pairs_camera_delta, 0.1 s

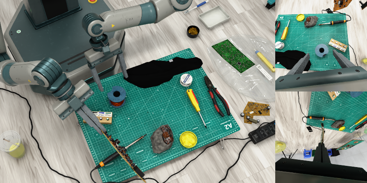R -121 125 1127, 58 71 41, 75 -66 9, 2. L -98 -42 1365, 22 74 63, -83 48 -28, 103. Base. Camera 1584, 2 -48 -88

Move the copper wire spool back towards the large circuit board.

R: position x=-15 y=+38 z=-37 rotation rx=-6.6 ry=-3.4 rz=+0.3 grip=-2 | L: position x=-2 y=+3 z=+2 rotation rx=+0.0 ry=-0.1 rz=+0.2 | base forward=+0 left=+0 turn_left=+0.0
